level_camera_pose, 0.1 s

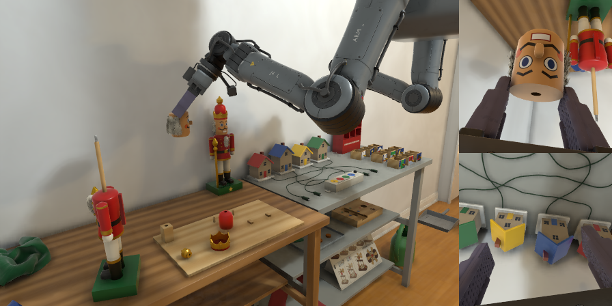R 413 212 1365, -16 96 23, -59 9 -80, 94. L -144 108 857, -65 76 -6, 8 -1 -100, 53. Base. Camera 520, -1 27 96, 100 5 0
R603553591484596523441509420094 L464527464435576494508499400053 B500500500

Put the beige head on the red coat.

L458522458437576483525499403043
